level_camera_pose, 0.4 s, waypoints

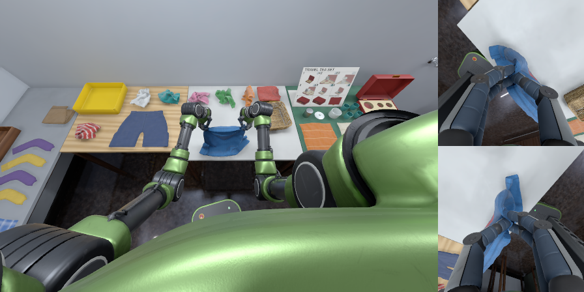R 152 772 502, 0 100 -1, 64 0 -76, 0, tips 0 -9 145, 12 2 146, -12 2 146. L -80 770 500, 0 100 0, 64 0 77, 0, tips 0 9 145, 12 -1 146, -12 -2 146. Base. Camera 1790, 0 90 44, 100 0 0
R538693375500600499564500424000t500500500i500500500m500500500 L480693375500600500564500577000t500500500i500500500m500500500 B500500500

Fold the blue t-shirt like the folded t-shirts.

R538700385500600500564500424000t500526484i500479488m500481489 L480699384500600500564500577000t500472484i500520488m500520489
